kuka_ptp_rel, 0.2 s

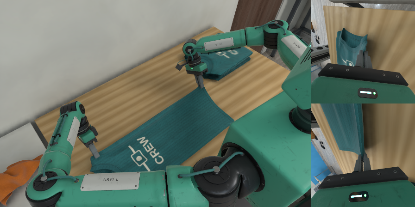R joints 85 30 -106 77 -70 94 -50, 572 -193 82, -51 -5 -86, 86 8 -51, 4. L joints 79 59 -98 86 102 -98 -58, 506 429 82, -51 -5 -86, 85 9 -52, 4. Torso joints 663. Base. Camera -27 489 989, 53 -35 -77, -55 -83 0

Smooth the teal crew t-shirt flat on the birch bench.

R: PTP_REL {A1 -0.84, A2 -2.59, A3 -0.22, A4 -5.24, A5 0.19, A6 1.26, A7 -2.90}
R: GRIP(5.5)
L: PTP_REL {A1 -0.44, A2 -2.58, A3 -0.11, A4 -4.54, A5 0.05, A6 -0.66, A7 -1.86}
L: GRIP(5.8)
